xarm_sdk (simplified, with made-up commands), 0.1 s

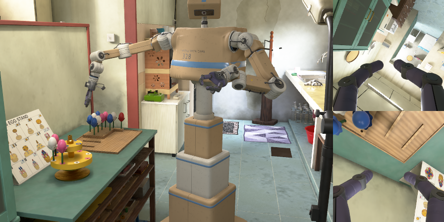R 422 -603 255, 27 -17 -95, 55 84 1, 50, tips 0 -34 146, 0 33 147. L 516 326 468, 99 4 -13, -10 85 -52, 16, tips 0 16 146, 0 -16 147. Base. Camera 1737 1088 691, -76 -61 -23, -62 78 -1
right.set_servo_cartesian([422.3, -603.3, 254.6, 179.4, 18.7, 146.7])
right.set_gripper_position(337)
right.move_thumb(0.0, -33.7, 146.4)
right.move_index(0.0, 33.0, 146.8)
left.set_servo_cartesian([515.5, 325.8, 468.0, -104.4, 57.5, -99.9])
left.set_gripper_position(106)
left.move_thumb(0.0, 16.5, 146.2)
left.move_index(0.0, -15.8, 146.6)
base.move(0.0, 0.0, 0.0)

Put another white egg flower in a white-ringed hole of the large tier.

right.set_servo_cartesian([422.6, -602.3, 254.8, 179.6, 18.7, 146.8])
right.set_gripper_position(342)
right.move_thumb(0.0, -33.9, 146.4)
right.move_index(0.0, 33.2, 146.8)
left.set_servo_cartesian([515.7, 326.6, 467.4, -104.7, 57.4, -100.2])
left.move_thumb(0.0, 16.6, 146.2)
left.move_index(0.0, -15.9, 146.5)
base.move(-35.9, -11.1, -3.7)
